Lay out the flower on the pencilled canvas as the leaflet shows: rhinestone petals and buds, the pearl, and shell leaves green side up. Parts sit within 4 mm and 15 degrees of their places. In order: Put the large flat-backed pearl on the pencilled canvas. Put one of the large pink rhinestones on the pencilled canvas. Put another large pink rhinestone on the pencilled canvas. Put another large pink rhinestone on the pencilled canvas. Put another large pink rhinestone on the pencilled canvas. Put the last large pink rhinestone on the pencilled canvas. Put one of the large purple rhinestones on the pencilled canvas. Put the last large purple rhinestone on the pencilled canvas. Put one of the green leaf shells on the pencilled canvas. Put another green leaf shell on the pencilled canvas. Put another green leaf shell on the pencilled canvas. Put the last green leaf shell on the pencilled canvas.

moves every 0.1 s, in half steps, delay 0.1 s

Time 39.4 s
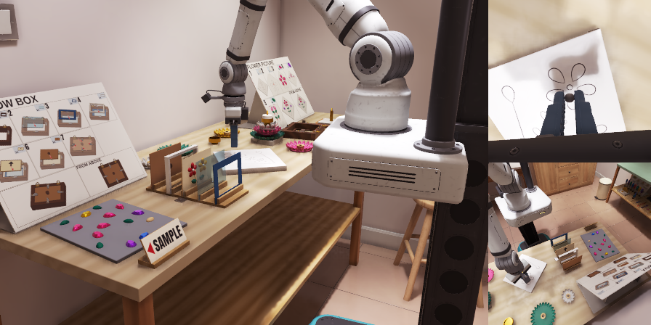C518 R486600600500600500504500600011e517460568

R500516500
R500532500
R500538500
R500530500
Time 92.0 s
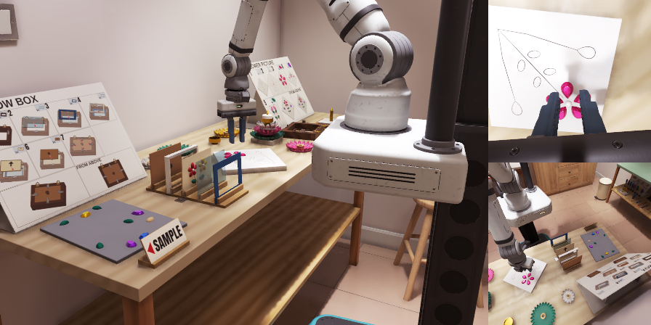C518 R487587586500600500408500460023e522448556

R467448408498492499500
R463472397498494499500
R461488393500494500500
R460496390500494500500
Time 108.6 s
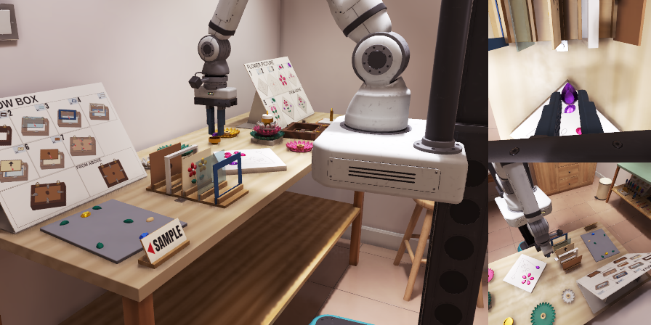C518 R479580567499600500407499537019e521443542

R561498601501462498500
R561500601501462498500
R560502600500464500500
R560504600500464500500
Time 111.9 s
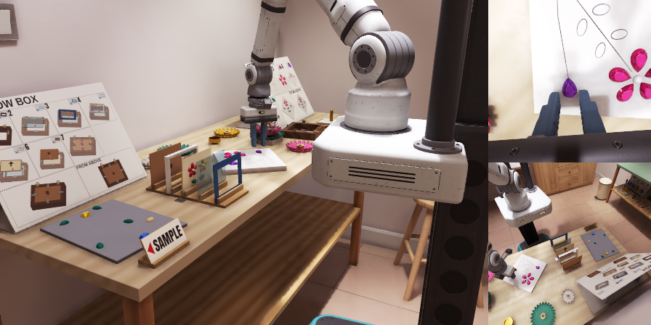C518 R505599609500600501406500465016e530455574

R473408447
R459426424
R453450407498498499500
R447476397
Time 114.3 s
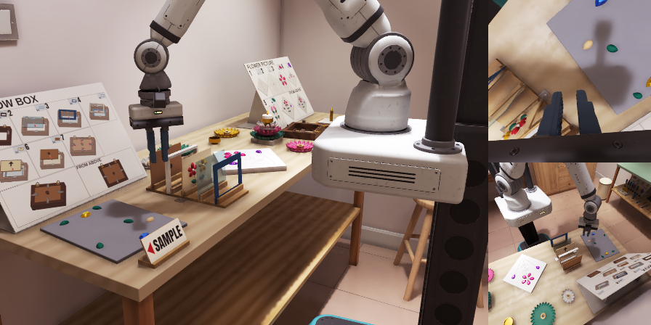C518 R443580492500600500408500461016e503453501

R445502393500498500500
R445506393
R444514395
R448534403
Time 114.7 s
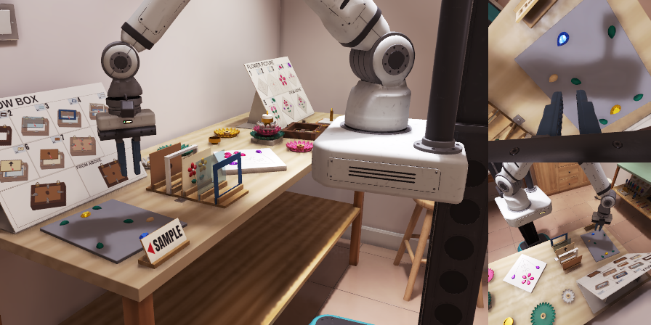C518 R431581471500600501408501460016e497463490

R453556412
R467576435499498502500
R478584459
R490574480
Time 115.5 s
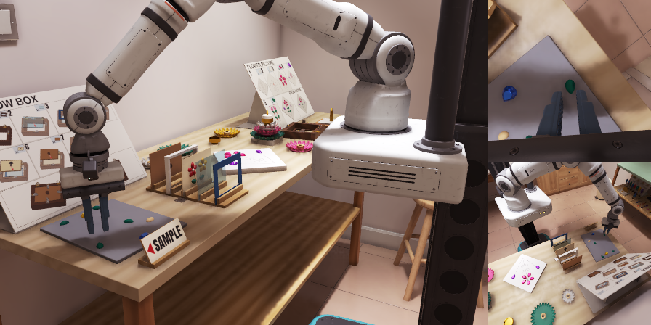C518 R422602453500600500409500459016e488484480

hold
hold
R501518498
R500536497500498500500
R500544497
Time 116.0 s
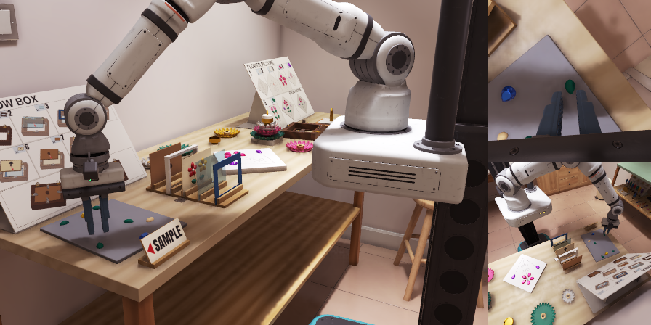C518 R422604453500600500409500459016e487486479

R500534497
R501522498
R500512500
hold
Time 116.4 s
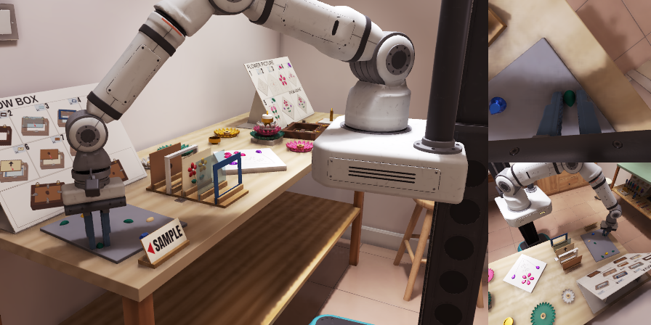C518 R422610453500600500409500459016e486489478

hold
R500506500500500500497
hold
hold
hold
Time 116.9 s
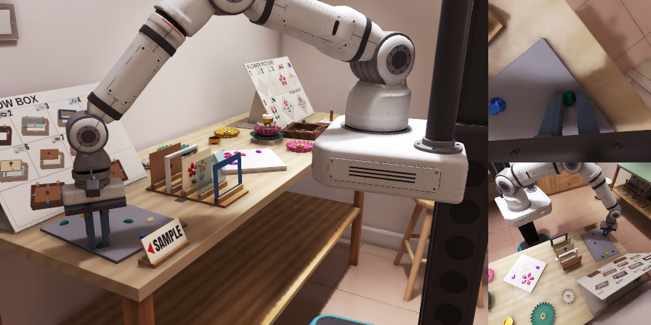C518 R422610453500600500409500459014e486489478

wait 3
R502504501
hold
R502502501
hold
R502500501
R502496501
R500494500
R500490500
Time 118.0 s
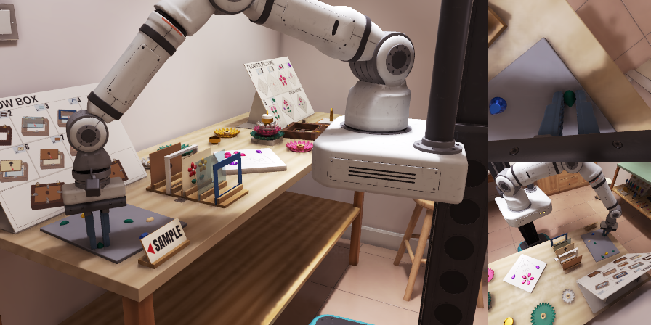C518 R422609453500600500409500459013e486488479

R500488500
R500490500
hold
hold
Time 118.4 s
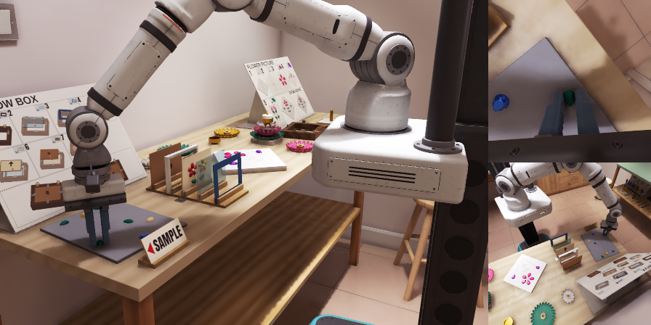C518 R422608453500600500409500459013e486487479

hold
R500498500
hold
hold
R500498500
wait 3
R500482500
R502460501
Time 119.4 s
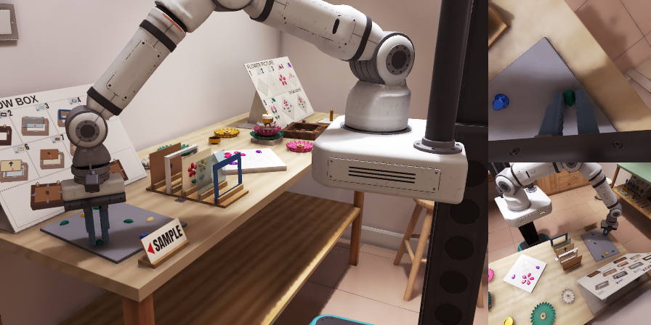C518 R422607453500600500409500459013e487487479

R504432505500502500500
R508418513500504500500
R517408530500506500500
R531410548501506498500
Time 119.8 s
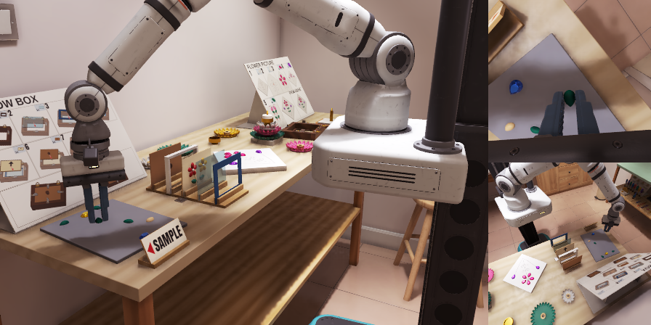C518 R423592455499600500408499461013e491475482

R543426570501508498500
R552448584500508500500
R559472595498508499500
R561486599500508497500
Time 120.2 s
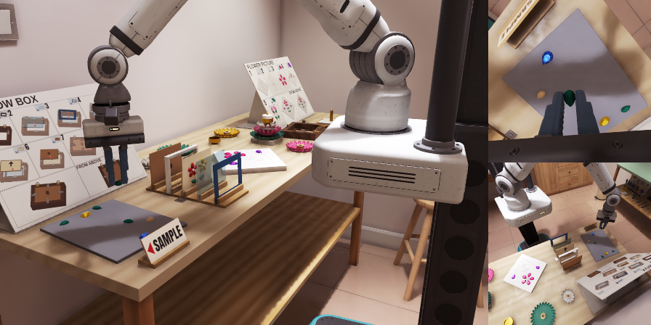C518 R433580471499600500406499466013e499459492

R561496599501508498500
R561500599503508500500
R563498600500508500500
R561498599500508500500
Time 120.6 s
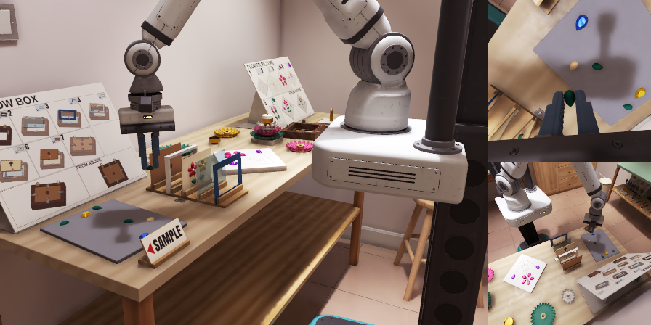C518 R446580491500600500404500471013e505451502

R560500600500508500500
R561500599501508498500
R561500599501508498500
R561498599501506498500
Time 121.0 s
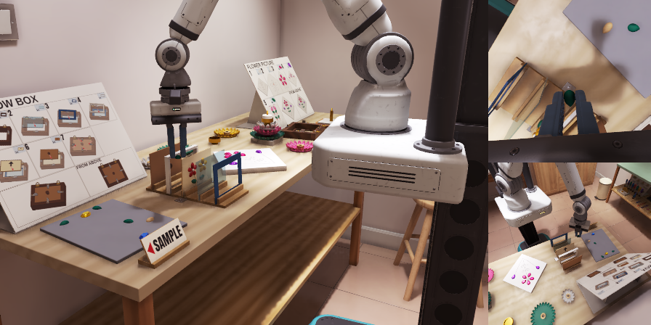C518 R459580513500600499403500477013e511445512

R561500599503506500500
R563498600502508501500
R563500600500508500500
R561500599500508500500
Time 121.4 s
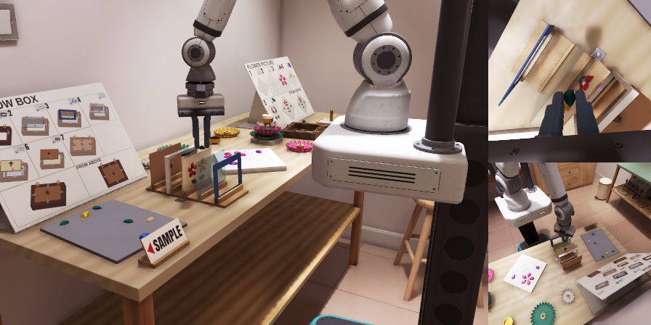C518 R472580533499600499402499482013e517441523

R559500597501508498500
R561498599501508498500
R563498600501508498500
R560500600503508500500
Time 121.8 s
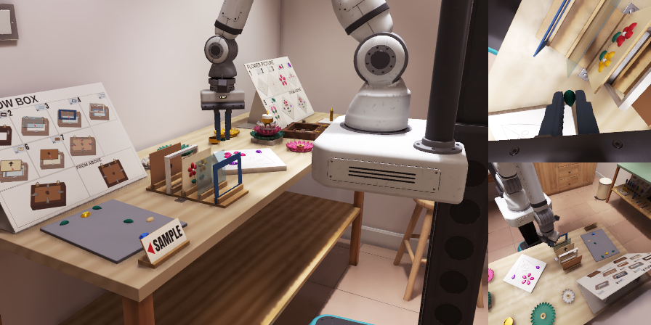C518 R484580552500600499401500488013e523439534

R561500599503508500500
R560500600501508498500
R560504600500508500500
R558512599500506500500
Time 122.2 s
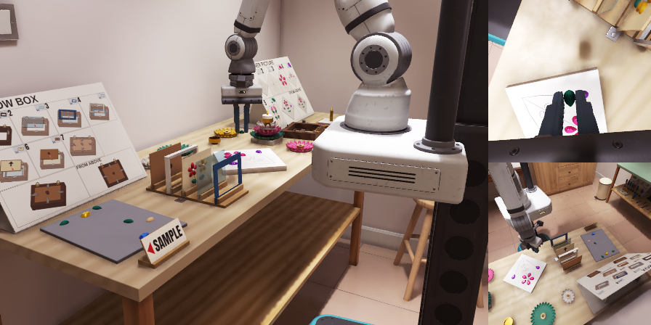C518 R497580572499600499400499493013e530439545

R557530593501508498500
R552548587501508498500
R539566567501508498500
R526576545503508500500
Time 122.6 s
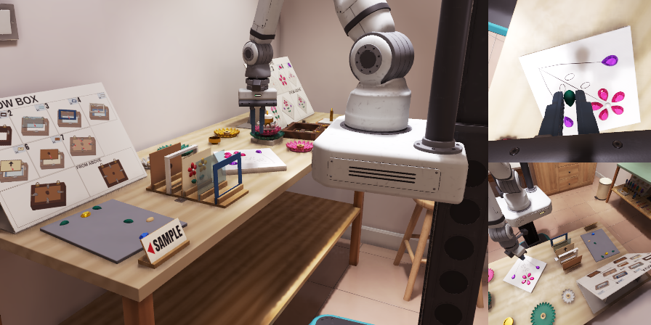C518 R506590587500600499400500498013e531445559

R512570524503506500500
R506554509500504500500
R502528504500502500500
hold
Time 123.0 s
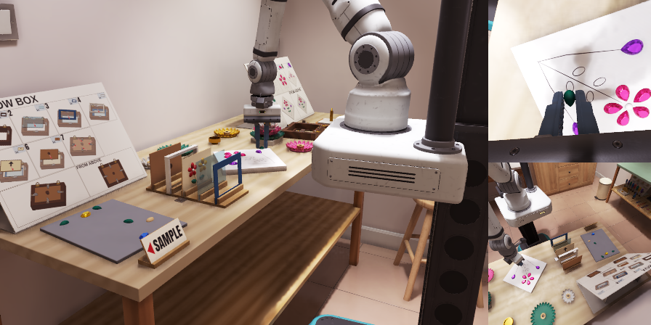C518 R508600589500600499400500501013e526453568

hold
R498500499
hold
R500510500
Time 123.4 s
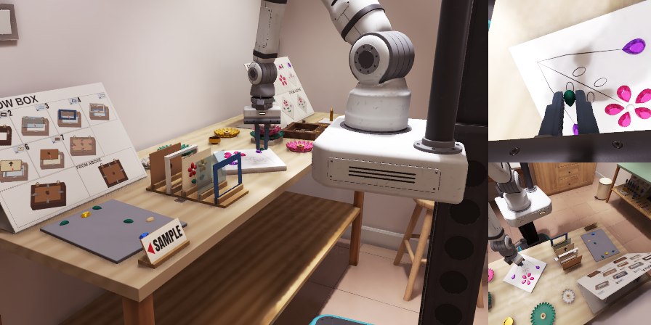C518 R507600589500600500400500501013e526453568

R500526500
R500536500
R498534499
R500524500
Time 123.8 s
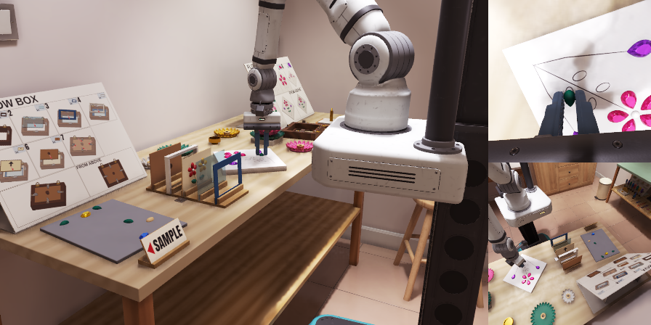C518 R507606589500600500400500501013e523457571

R501516498
R500508500500500500503
hold
hold
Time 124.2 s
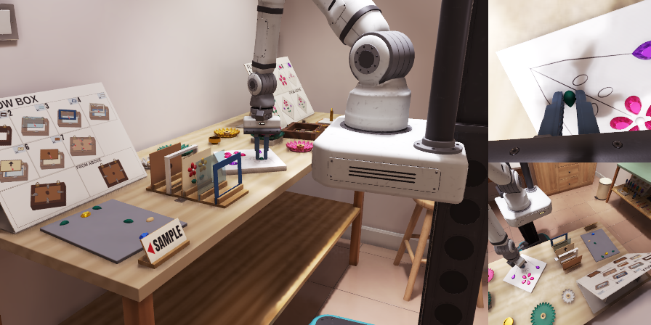C518 R507608589500600500400500501016e522459572

hold
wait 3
R500480500
R500458500
R496430495500502500500
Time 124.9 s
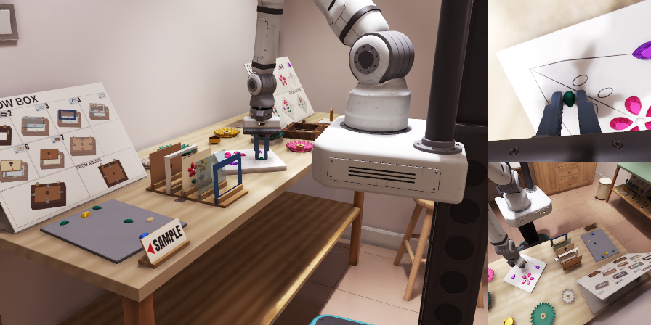C518 R507604589500600500400500501016e524456570

R490414487500504500500
R470404473500508500500
R454408455500510500500
R435430436500510500500
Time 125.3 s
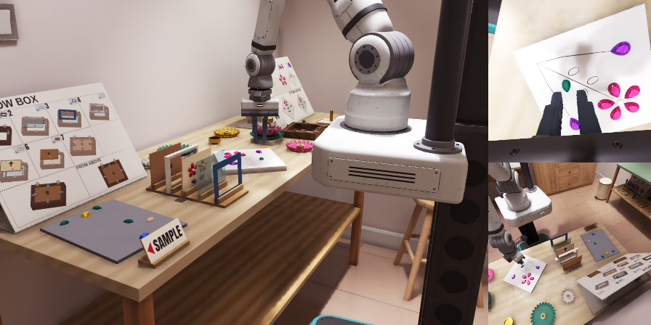C518 R504589586500600500400500505016e530444556

R424454425500510500500
R417478417498510499500
R414490415498510499500
R412498414500512500500
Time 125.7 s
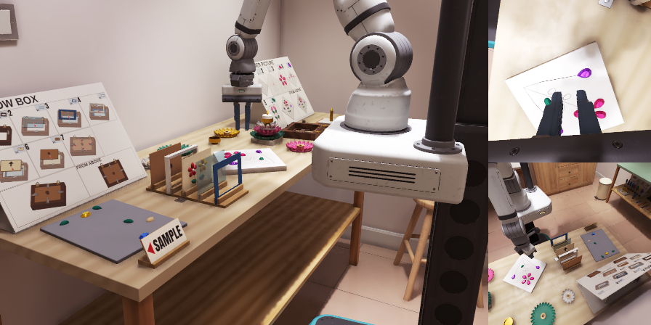C518 R488580571500600500401500512016e525441544

R412502414499512502500
R411502413499510502500
R411502413499510502500
R411502413499510502500
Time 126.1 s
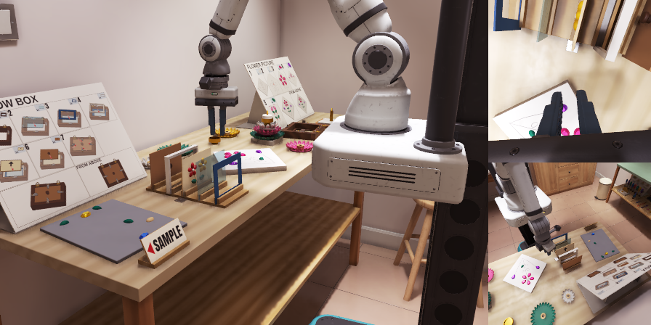C518 R469580551500600501402500520016e516443534

R412502414499510502500
R412502414500510500500
R412500414500510500500
R412500414499510502500
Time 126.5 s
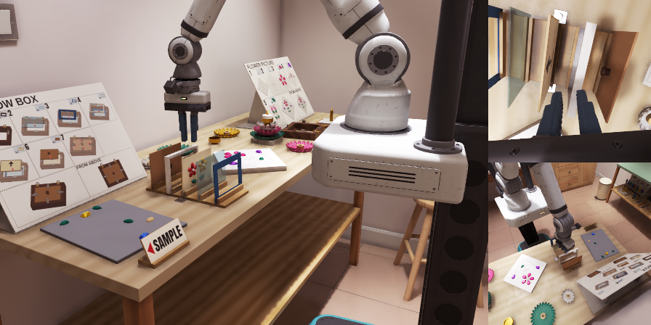C518 R451580534500600501404500527016e508448524

R412500414497510500500
R412502414497510500500
R412502414500510500500
R412500414499512502500
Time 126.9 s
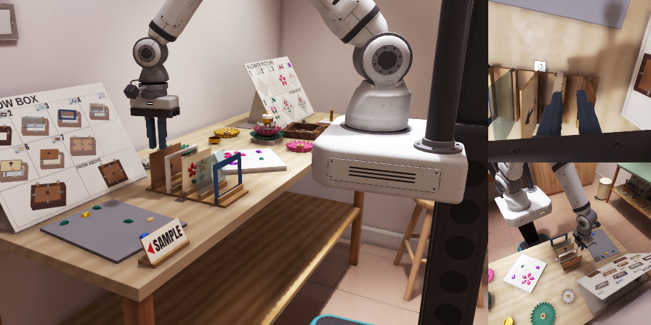C518 R435580519501600500406501533016e499456516

R413498412499512502500
R412500414499510502500
R412502414500510500500
R412506414500510500500
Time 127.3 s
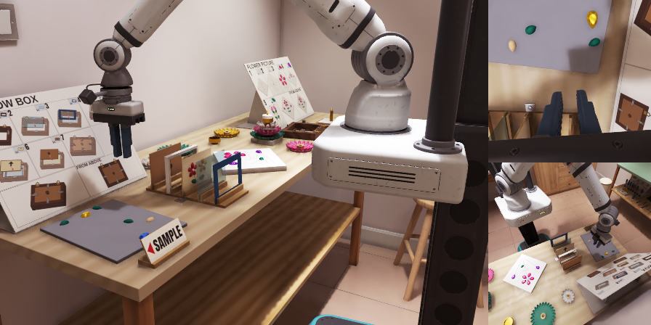C518 R415580500500600500409500541016e490467507

R414514415499510502500
R420534420499510502500
R429556429499510502500
R445576446500510500500
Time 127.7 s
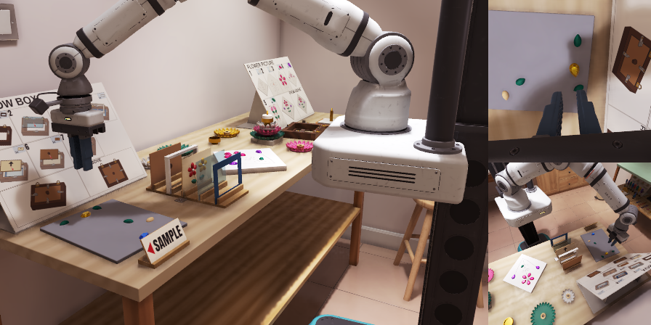C518 R399586484501600500412500547016e481486498

R464584465499510502500
R482576484499510502500
R492558494500508503500
R498530499
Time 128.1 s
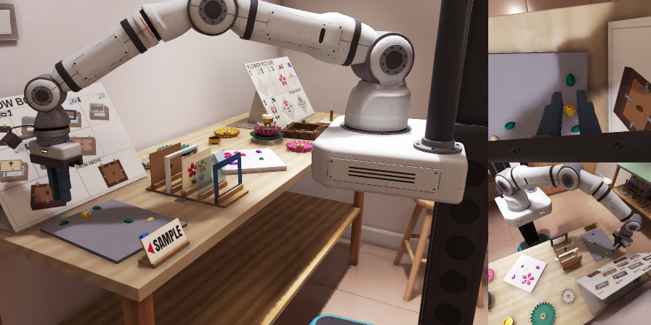C518 R394599479501600500415501552016e477502495

hold
hold
hold
hold
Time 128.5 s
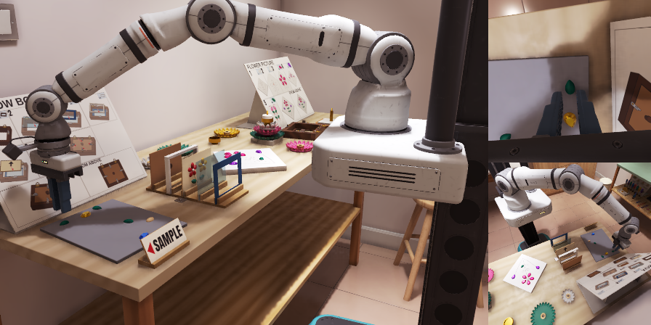C518 R394602479500600500415500553016e476503495

R500520500
R500538500500502500500
R502546501
R502534501500502500500
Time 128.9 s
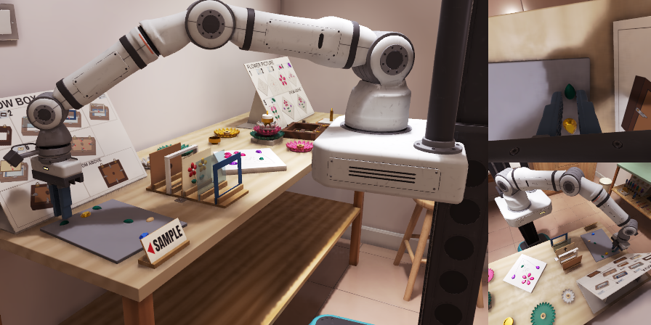C518 R394609479500600500416500554016e476507495

R502522501
R500512500
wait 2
R498508499500500500497
hold
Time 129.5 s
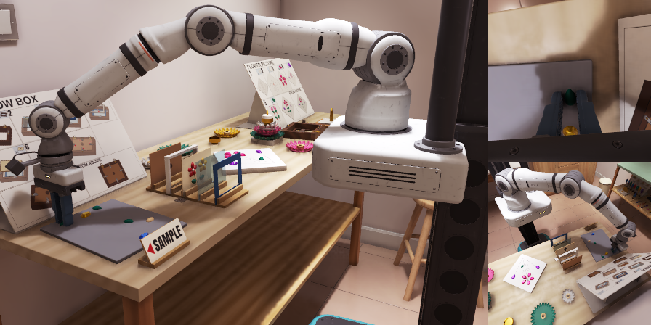C518 R394610479500600500416500554016e475509495

hold
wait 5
R500506500
hold
R500504500
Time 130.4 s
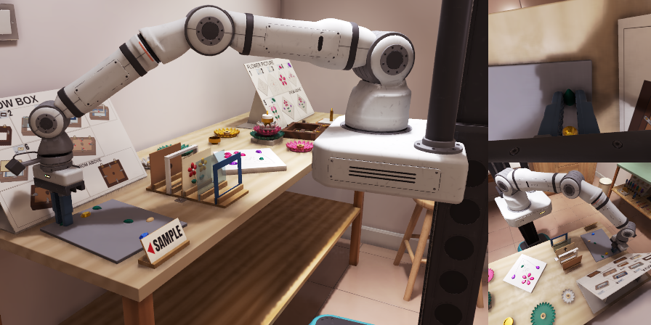C518 R394610479500600500416500554014e475509495

hold
R500502500
R500500500
R500498500
R500494500
R500488500
R500486500
R500490500
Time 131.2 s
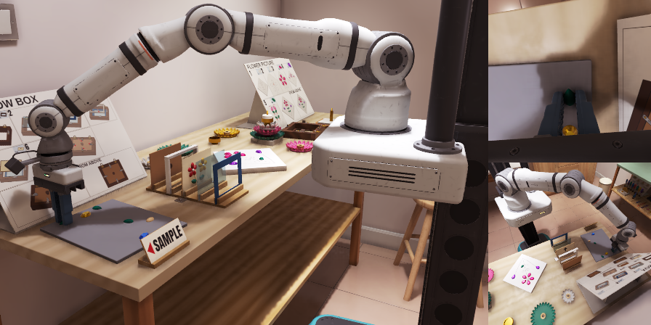C518 R394608479500600500416500554014e476507495

hold
hold
R500482500
R502460501
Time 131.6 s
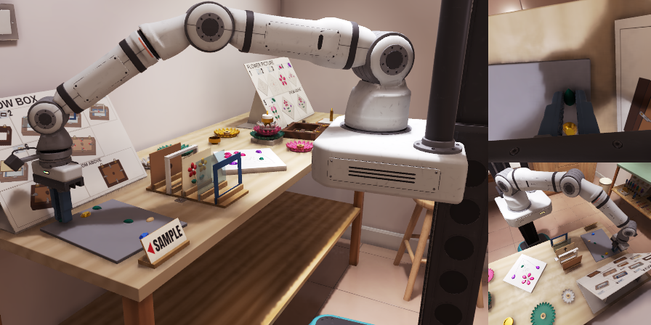C518 R394606479500600500416500554014e476506495

R505432504500502500500
R512416511500506500500
R525406524500508500500
R542408541500510500500
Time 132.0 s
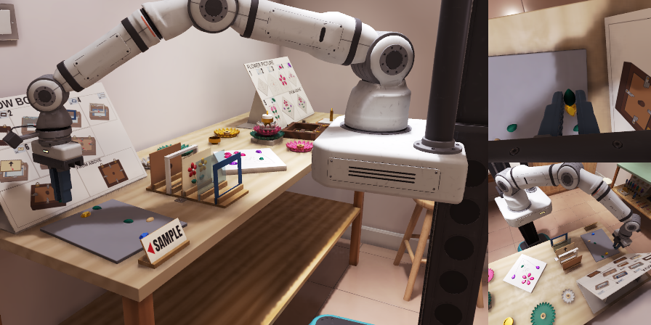C518 R397592481500600500418499557014e479493496

R559426557498510499500
R573448570498510499500
R581472579501510498500
R584486581501510498500
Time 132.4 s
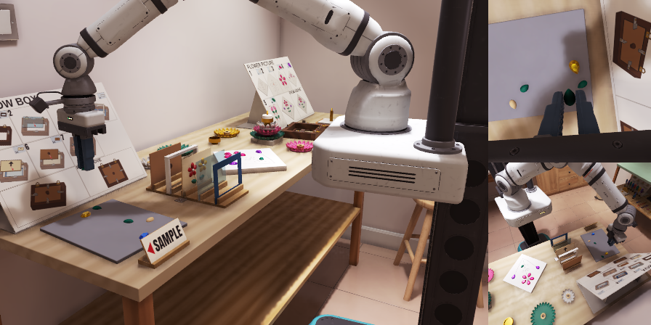C518 R412580496499600500422499563014e488471504

R586496582501512498500
R586498582501512498500
R586500582501510498500
R584500581500510500500
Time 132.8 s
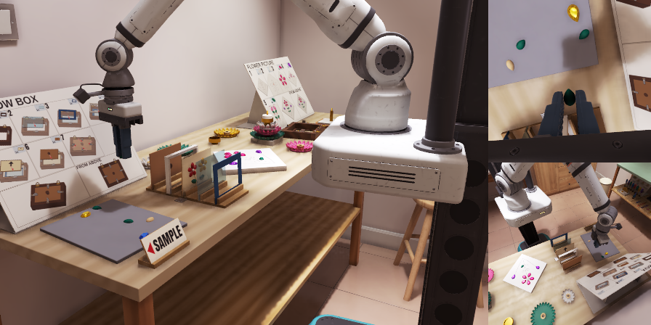C518 R427580511500600500427500568014e496459512

R583500583500510500500
R583498583500510500500
R586498582501510498500
R586498582501512498500
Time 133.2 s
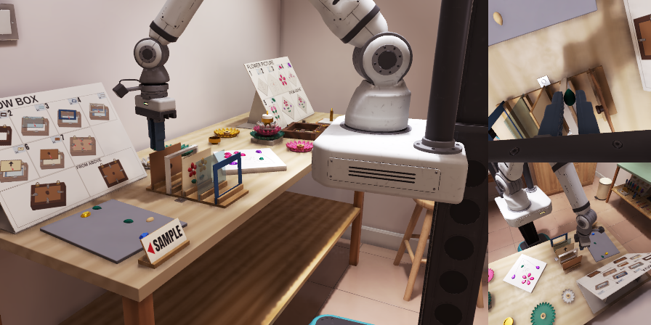C518 R446580529499600500433500574014e504451521

R584498581501512498500
R584500581500510500500
R584500581500510500500
R586500582501510498500
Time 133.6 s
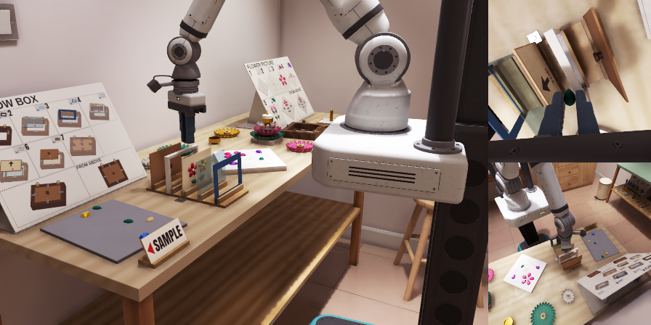C518 R463580545499600500438500579014e513445530

R585498584501510498500
R583498583501510498500
R584500581501512498500
R584500581501512498500
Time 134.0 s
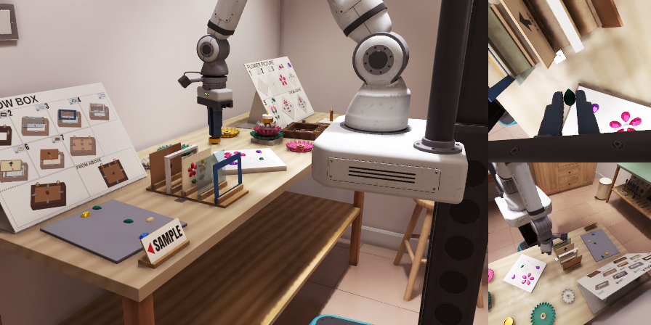C518 R478580559500600500444500583014e521442539

R584504581500510500500
R583510583500510500500
R579528577501510498500
R571546571501512498500
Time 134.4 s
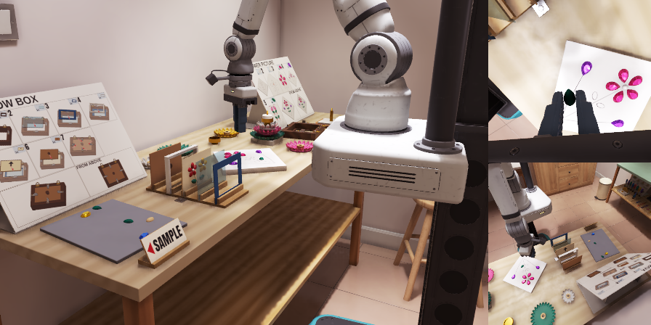C518 R495582575500600500450500586014e528441549

R556566555501510498500
R538576539501510498497
R520570520501508498500
R507554508502508501500
